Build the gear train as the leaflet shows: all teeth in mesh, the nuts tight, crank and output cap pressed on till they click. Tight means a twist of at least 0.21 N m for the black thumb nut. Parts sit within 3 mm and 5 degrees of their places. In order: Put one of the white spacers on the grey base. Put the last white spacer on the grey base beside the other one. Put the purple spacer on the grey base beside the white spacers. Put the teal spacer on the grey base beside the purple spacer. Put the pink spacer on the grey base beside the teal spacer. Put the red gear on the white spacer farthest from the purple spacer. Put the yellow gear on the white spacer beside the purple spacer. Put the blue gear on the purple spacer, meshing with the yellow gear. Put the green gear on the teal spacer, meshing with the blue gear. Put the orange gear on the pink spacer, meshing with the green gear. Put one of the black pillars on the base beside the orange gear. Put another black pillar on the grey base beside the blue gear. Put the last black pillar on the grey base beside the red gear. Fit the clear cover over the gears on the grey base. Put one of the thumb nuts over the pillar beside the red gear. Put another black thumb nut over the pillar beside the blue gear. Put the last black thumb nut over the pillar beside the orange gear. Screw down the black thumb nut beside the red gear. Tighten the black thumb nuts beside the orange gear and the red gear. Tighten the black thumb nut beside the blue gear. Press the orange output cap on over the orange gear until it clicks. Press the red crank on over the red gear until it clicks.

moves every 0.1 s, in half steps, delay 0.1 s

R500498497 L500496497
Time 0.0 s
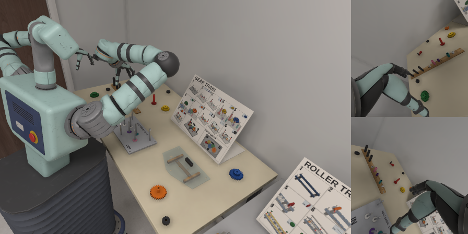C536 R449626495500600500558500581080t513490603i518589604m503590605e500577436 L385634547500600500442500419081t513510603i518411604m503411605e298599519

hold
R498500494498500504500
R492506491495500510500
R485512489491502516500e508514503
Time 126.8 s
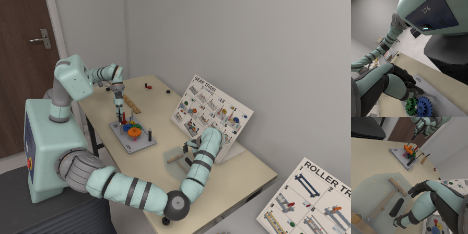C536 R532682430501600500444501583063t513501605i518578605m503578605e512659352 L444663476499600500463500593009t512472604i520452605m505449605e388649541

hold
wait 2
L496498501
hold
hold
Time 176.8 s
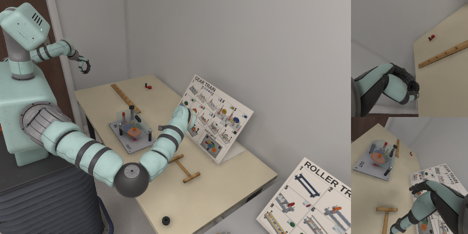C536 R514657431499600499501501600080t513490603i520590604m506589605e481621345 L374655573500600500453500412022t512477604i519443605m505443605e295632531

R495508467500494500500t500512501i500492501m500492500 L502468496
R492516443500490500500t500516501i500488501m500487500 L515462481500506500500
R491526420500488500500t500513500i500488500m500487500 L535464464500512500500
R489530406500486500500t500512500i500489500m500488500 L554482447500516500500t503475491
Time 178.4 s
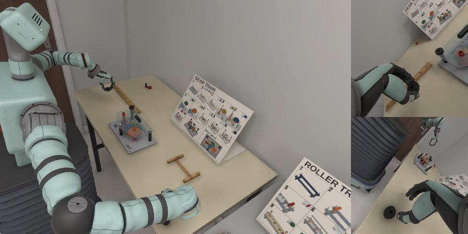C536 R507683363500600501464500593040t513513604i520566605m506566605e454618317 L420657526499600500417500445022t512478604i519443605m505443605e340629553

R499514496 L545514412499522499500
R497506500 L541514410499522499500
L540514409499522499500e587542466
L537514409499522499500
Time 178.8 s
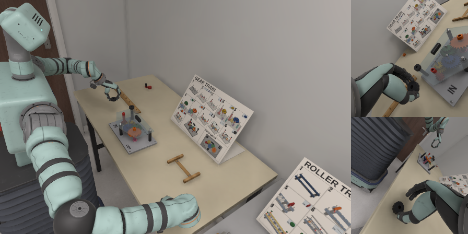C536 R507688361500600500463500593040t513513604i520566605m506566605e454621317 L431661506500600501409500460022t512478604i519443605m505443605e361637550

R497496500 L537514409499522499500
L537514412499522499500
L532514418499520499500
L522516443499514499500
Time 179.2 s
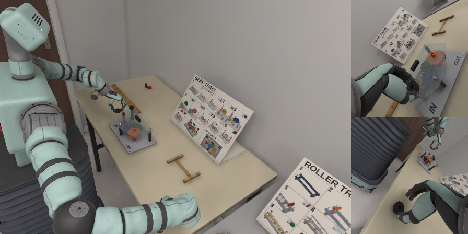C536 R507688361500600500463500593040t513513604i520566605m506566605e454621317 L442666483500600501403500477022t512478604i519443605m505443605e383645538

L512518468497508500500
L502516487
L497510497
L497506500
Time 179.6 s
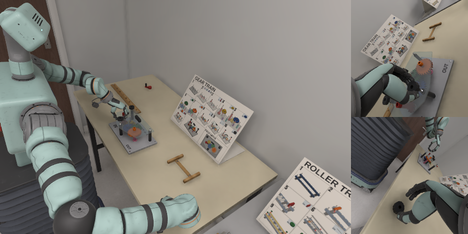C536 R507688361500600500463500593040t513513604i520566605m506566605e454621317 L445670477500600500402500483022t512478604i519443605m505443605e385648534

Lt504475491i499513496e496510496
hold
hold
hold
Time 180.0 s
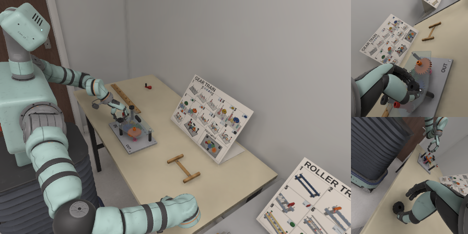C536 R507688361500600500463500593040t513513604i520566605m506566605e454621317 L445671477500600500402500483022t513478604i520443605m505443605e385650534

hold
hold
R497496503 L496498504
hold
hold
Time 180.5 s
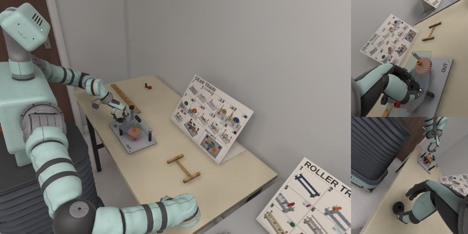C536 R507688361500600500463500593040t513513604i520566605m506566605e454621317 L445671477500600500402500483022t513478604i520444605m505443605e384650534

hold
R499504501 L496500501501502499500t502476492m499512495
R499514501t500503500i500497500m500497500 L494504500504502499500
R497522503t500508500i500491500m500492500 L496508498
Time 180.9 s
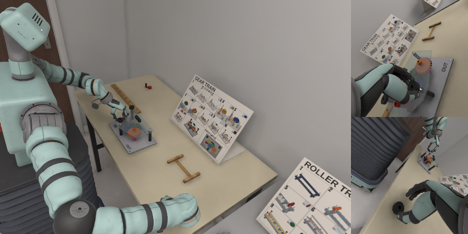C536 R507689361500600500463500593040t513513604i520566605m506566605e454623317 L444671477501600501401501483022t513478604i520444605m505443605e384650534

R496528501t500507500i500493500m500493500 L497508500
R497522500t501509499i500496499m500496499 L497508500
R497512500t500499500i500498500m500498500 L497506500
R499504501i500499500m500495500 L496506501
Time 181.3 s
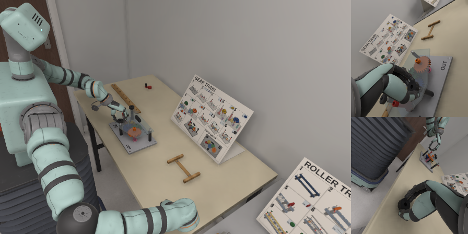C536 R507695361500600500463500593026t513520604i520559605m506559605e454627318 L444673477501600502401501483022t513478604i520444605m504443605e383651534

Ri500501500m500496500 L497508500
Rt501511498i499495499m500496499 L497506500499500501500
Rt502525493i499489497m499492496 L496506501496508501500t503475491
Rt502522494i499490498m499494497 L494506500497546503500
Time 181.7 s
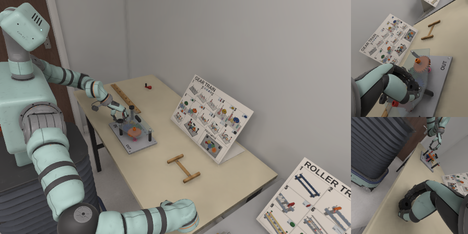C536 R507696361500600500463500593024t513520604i520557605m506556605e454627318 L444673477501600501401501484022t512477604i520444605m504443605e382651534

Rt501515496i499493498 L494506500499588501500
Rt501517495i499491498m500492497 L496506501500606500500t503475490m501513494
Rt501520493i499489496m500490496 L497500503499610499500e479474527
Ri499489497m500491496 L497498503499608499500
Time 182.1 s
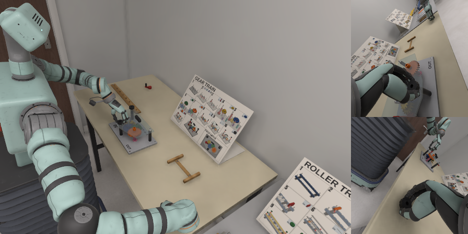C536 R507696361500600500463500593022t513522604i520557605m505556604e454627318 L444674477499600501412499548021t514476604i520442605m505443605e375645542

Rt502523493i498487497m500488496 L496498501499608499500t501476490i497515495e524480500
Ri498487497 L496498501499610501500t501475490i497516495m500515494
L496498501499610501500e560482477
Rt502521493i498488496m500489496 L496498501500608500500t503473489
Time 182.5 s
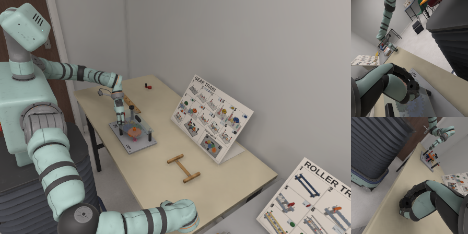C536 R507696361500600500463500593022t513522604i520557605m505556605e454627318 L444674477500600501477499597022t512476604i520443605m505442605e384641540

Rt502520494i498489497m500491497 L496498501500608500500t502479493i499512497m499512496
Rt501518494i498490497 L496498501500608500500t501493498i500504499m500504499
Rt501517495i498491497m499492497 L496498501500600500500t501500500i500499500m500499500
Rt501516495 L496498501500562500500t502500500i500497500
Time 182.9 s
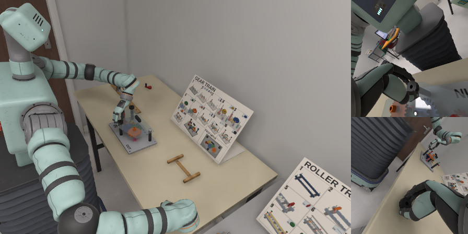C536 R507696361500600500463500593022t513521604i520557605m506556605e454627318 L444674477500600499556500583023t511478604i520443605m505442605e400634532

Rm500493497 Lt502500500i499497500m500498500
Rt502518495m500492497 Lt501501500i500497500m500497500
hold
R497494500t502520494i499490497m500491497 L497494500i500499500
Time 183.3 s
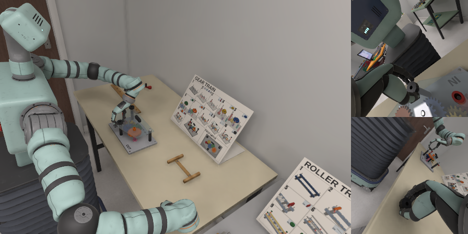C536 R507696361500600500463500593022t513521604i519557605m505556605e454627318 L444674477500600499570500571028t512480604i520440605m505439605e401633530

R497482500 L499482499t501500499i500501500m500501500
R497466503 L499468501t501503499i500498500m500499500
R492446518 L498460510500494500500t500505500i500497500m500497500
R488434538500498500500 L499460517500486500500i500496500
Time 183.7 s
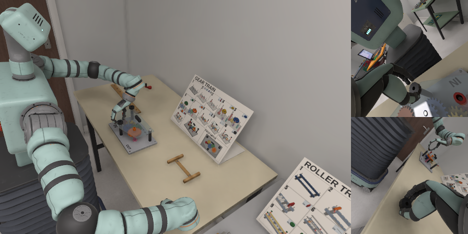C536 R507692362500600500463500593022t513521604i520557605m506556605e454624317 L444671477500600500570500572029t512481604i520440605m505439605e402630531

R483448563500488500500 L502472517500478500500t500503501
R479468582500478500500t502523492i498488497m499490496 L502488514500470500500
R479478594500478500500t502526491i498487496m499488495 L502496511500466500500
R477480598501480499500t503527490i498486496 L502496511500464500500e476516516
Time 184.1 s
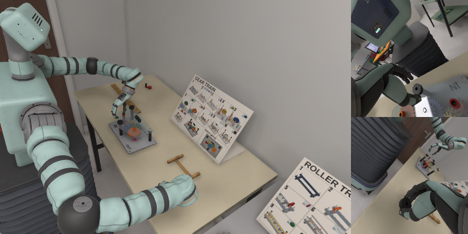C536 R503681377500600499453501588022t513522604i520557605m505556605e459619320 L445665481500600500554500584038t512486604i520436605m505436605e397628536

R476480599503480500500 L501498513500464500500
R476480599501480501500t502525491 L500498516499466499500
R477480601500480500500t502524491 L502500517499466499500
R475482602501480499500t502523492i498487496m500489496 L503500519500464500500
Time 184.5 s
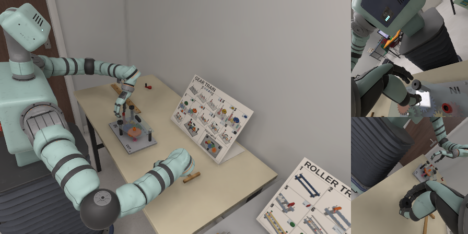C536 R498678399500600499440501580021t513522604i520557605m505556605e469625330 L446665484500600500529500596038t512486604i520436605m505436605e391631540

R475482602503480500500 L503500519500464500500
R476480599503482500500t502522493i498488496m500490496 L502500517500466500500
R476480599501482499500 L502500517500466500500
R476480599500480500500 L502500517499466499500
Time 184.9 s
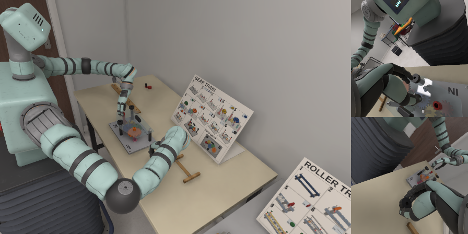C536 R494675419500600500430500571022t513522604i520557605m505556605e476631342 L447666487500600500505500600038t512486604i520436605m505436605e387631542

R476480599500480500500 L500498516499466499500
R476480599501482499500 L500498518500466500500
R476482599501482499500 L500500518500466500500
R476482599501480499500 L502500517500464500500
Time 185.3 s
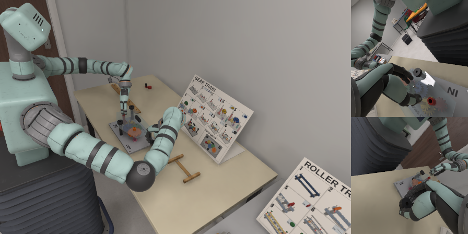C536 R488671444500600499419501558022t513521604i519556605m505556605e486634368 L448666492500600500475500597038t512486605i520436605m505436605e379632546

R477480598501480499500 L503500516500464500500
R479484591503484500500 L503500516499466499500
R483496566503488500500 L502498517500466497500
R489506539501492499500 L502498514500466500500
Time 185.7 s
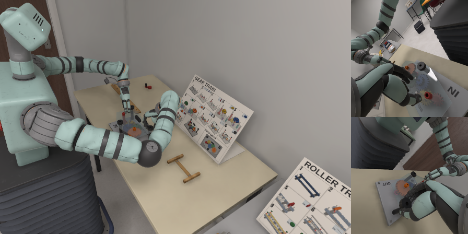C536 R484668463500600499412500547022t513521604i519556605m505556605e488634386 L449667495500600499453501588038t512486605i520436605m505436605e375632548

R493510517 L502498514500466500500
R497510503 L503500516500464500500
R500506497t501516496i499491498m500493498 L505500514500464500500
Ri499492498 L505500514500466500500
